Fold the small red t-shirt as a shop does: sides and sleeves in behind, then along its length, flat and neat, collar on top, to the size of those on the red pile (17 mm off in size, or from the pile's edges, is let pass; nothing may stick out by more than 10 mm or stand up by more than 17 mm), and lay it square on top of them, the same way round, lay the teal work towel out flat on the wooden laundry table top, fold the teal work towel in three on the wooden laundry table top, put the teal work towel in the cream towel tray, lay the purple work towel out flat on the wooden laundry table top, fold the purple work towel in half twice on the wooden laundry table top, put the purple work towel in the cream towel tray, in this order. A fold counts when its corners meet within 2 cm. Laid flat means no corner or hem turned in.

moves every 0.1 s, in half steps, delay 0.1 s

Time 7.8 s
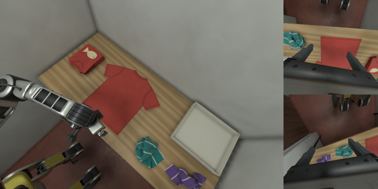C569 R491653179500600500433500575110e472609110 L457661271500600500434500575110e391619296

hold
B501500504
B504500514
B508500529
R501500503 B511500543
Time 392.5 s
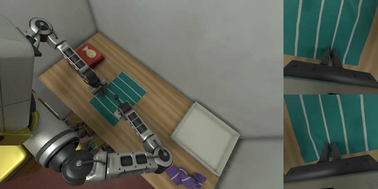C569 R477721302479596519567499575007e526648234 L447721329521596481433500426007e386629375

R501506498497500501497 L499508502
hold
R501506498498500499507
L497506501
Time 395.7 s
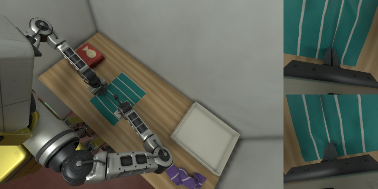C569 R477721302479596518566500575000e526648234 L447721329521596481433500426002e387629375

R503506499
L499508502
hold
hold
L499506502
R503508499
hold
R503506499
L499508502
hold
hold
R503508499 L499506502
hold
hold
R503506499
L499508502
hold
hold
L499506502
R503508499
hold
R503506499
L499508502
hold
hold
R503508499 L499506502
hold
hold
R503506499
L499508502
hold
hold
L499506502
R503508499
hold
hold
R503506499 L499508502
hold
hold
L499506502
hold
R503508499
hold
R503506499 L499508502
hold
hold
L499506502
R503508499
hold
R503506499
L499508502
hold
hold
R503508499 L499506502
hold
hold
R503506499
L499508502
hold
L499506502
hold
R503508499
hold
R503506499 L499508502
hold
hold
L499506502
R503508499
hold
R503506499
hold
L499508502
hold
L499506502
R503508499
hold
hold
R503506499 L499508502
hold
hold
L499506502
R503508499
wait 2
R504498497496502495507
R504488497493502492522
R502484501492502489500
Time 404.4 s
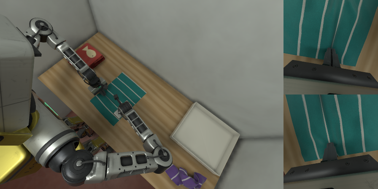C569 R477721301480596517567500575000e526648234 L447721329521596481433500426002e386629375

R499486502489500487512
R500492500487500486500
R502498501487500486500
R500502500491500491500
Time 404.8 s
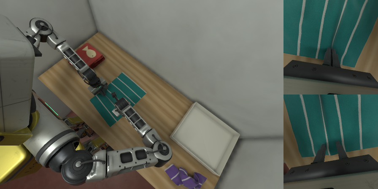C569 R477718301489599510567500574034e526647241 L447721329521596481433500426002e386629375

R500502500496500495500
R500502500497500496500
R500502500
hold
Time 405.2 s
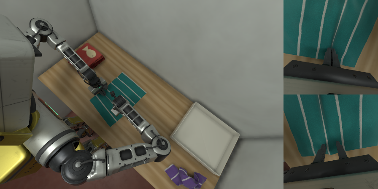C569 R477718301494600505567500574034e525647245 L447721329521596481433500426002e386629375

hold
hold
R497502496
R493504492499500497500
R491508491497500496500
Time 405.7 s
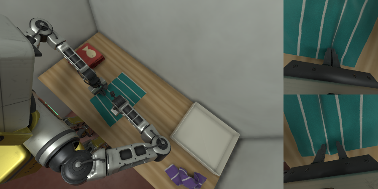C569 R477718301494600505567500574034e525647245 L447721329521596481433500426002e386629375

R494512495497500496500
R497512496496500498500
R498510499
R500508500
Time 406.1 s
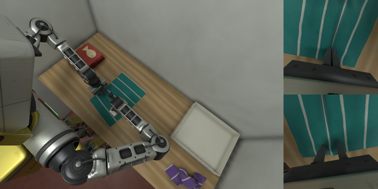C569 R476720300497600504567499574034e525649246 L447721329521596481433500426002e386629375

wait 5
R500502500
R500506500
R500506500
R500508500
hold
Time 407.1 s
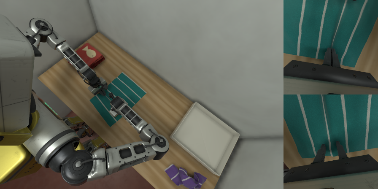C569 R476722300497600503567500574034e524649246 L447721329521596481433500426002e386629375

R502506501500500500497
R502506501500500500509
hold
hold
R502504501500500500495
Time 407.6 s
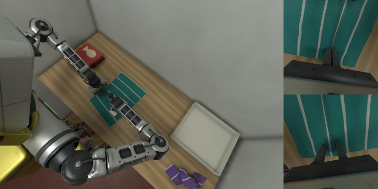C569 R476722300497600503567500574033e524649246 L447721329521596481433500426002e386629375

hold
hold
R501506503
R501506503500500500495
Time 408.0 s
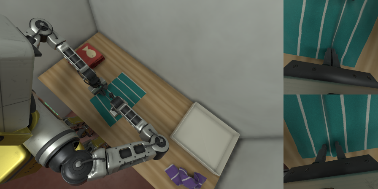C569 R476722300497600503567500574028e524649246 L447721329521596481433500426002e386629375

R502504501
R502504501
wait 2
R502506501
R502506501500500500495
R502504501
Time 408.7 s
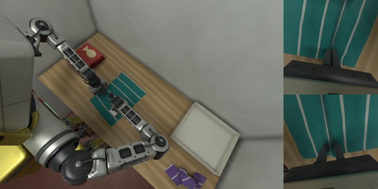C569 R476722300497600503567500574023e524649246 L447721329521596481433500426002e386629375

R502504501
hold
R502506501
hold
R502504501
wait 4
R502506501
hold
hold
R500504500
hold
hold
hold
R502506501
hold
R502504501
hold
hold
hold
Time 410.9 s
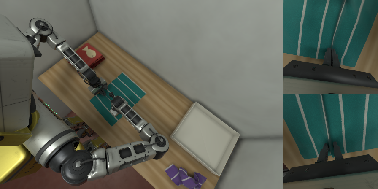C569 R476722300497600503567500574018e524649247 L447721329521596481433500426002e386629375

hold
hold
hold
R500506500
hold
R500504500
hold
hold
hold
hold
R500506500
hold
hold
R500504500
hold
hold
hold
hold
R500506500
hold
hold
R500504500
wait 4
R502506501500500500495
hold
R502504501
R502504501500500500497
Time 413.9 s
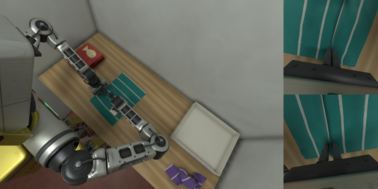C569 R476722300497600503567500574013e524649247 L447721329521596481433500426002e386629375

R502506501500500500493
hold
R500504500502500501506
R502504501
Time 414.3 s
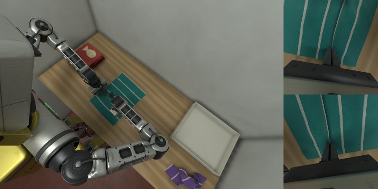C569 R476722301497600503567500574003e524649247 L447721329521596481433500426002e386629375

R502506501500500500500
R502506501500500500497
hold
R502504501500500500506
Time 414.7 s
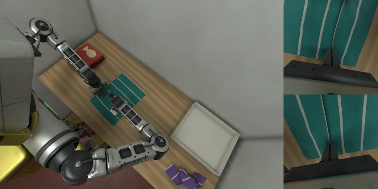C569 R477722301497600503567500574003e524649246 L447721329521596481433500426002e386629375

hold
hold
R500506500500500500497
hold
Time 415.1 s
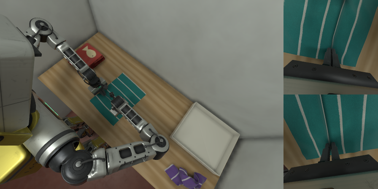C569 R477722301497600503567500574006e524649246 L447721329521596481433500426002e386629375

hold
R500506500500500500504
R500506500500500500497
hold
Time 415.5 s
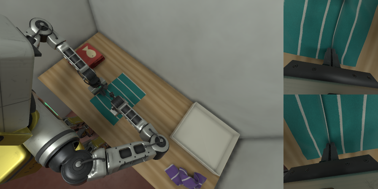C569 R477722301497600503567499574003e524649246 L447721329521596481433500426002e386629375

R500504500
R500506500500500500505
hold
hold
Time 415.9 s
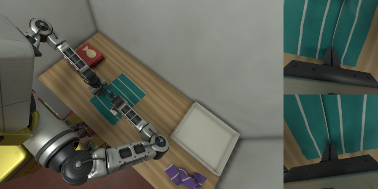C569 R477722301497600503567499574002e524649246 L446721329521596481433500426002e386629375

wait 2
R501498503501500503500 L499498502503500499500
R502490505505498503500 L501490503504500500500
R503480506507498504500 L505480503506500501500
R505474507510498503500 L506474501508500502500
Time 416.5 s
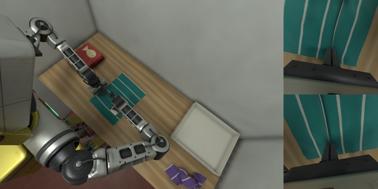C569 R477721301496600505567499574002e525649246 L446720329521596483433501426002e386628375

R507472508509500500500 L507472504508500497500
R508470511508500497500 L508470506507500495500
R511466513508500493500 L508466511508500493500
R511464513509500491500 L511464513511500492500
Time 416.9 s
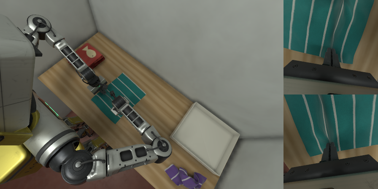C569 R478715303496599511566494575002e526646243 L448714330522597489433507426002e387625375

R511464513512500490500 L515464515512500490500e495474502
R514464516512500490500 L514464516510500489500e493474501
R516466517512500490500 L515466519510500489500
R517466520513500489500 L516470517513500489500
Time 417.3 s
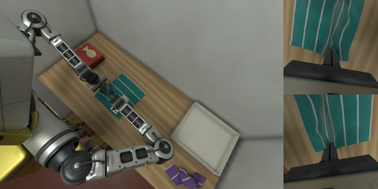C569 R480708306502598518566485574002e527642242 L450707333528596495434516427002e385619375

R518470518514500487500 L518472518515500488500
R518472518515500485500 L518472521516500486500
R518474521515500485500 L518474521514500487500
R518476521514500487500 L517478520514500487500
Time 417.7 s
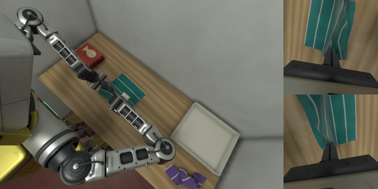C569 R485700310512595529563470571002e528640242 L454700337538592506436531429002e384617375

R517480520513500489500 L516480517513500489500
R516484517512500490500 L515482515512500490500
R512488515511500492500 L515486515509500491500
R511490513508500493500 L511490513508500493500
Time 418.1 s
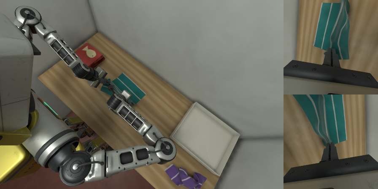C569 R488695314520590538560458568002e528638243 L458695341545588515439543433002e383616375

R508494506505500496500 L507494508
hold
R500500500 L502500501
Le503492499
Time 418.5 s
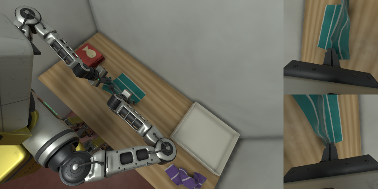C569 R490694316523588542559454566002e528638242 L459694343548586518441547434002e383616375

hold
hold
hold
hold
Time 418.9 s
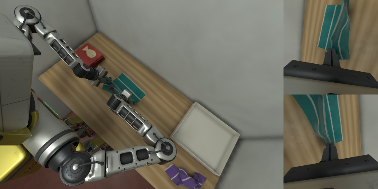C569 R490694316523588542559454566002e528638242 L460694343548586518441547434002e383615375

L498502499
hold
hold
hold
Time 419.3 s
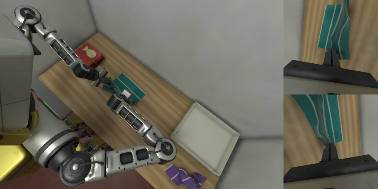C569 R490694316523588542559454566002e528638242 L459694343548586518441547434002e383615375

hold
hold
hold
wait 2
Le495512502
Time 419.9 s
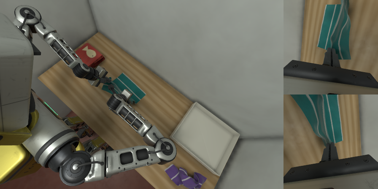C569 R490694316523588542559454566002e528638242 L459694343548586518441547434002e383615375

Le484538505
Le476558508
Le473566504
Le472568501
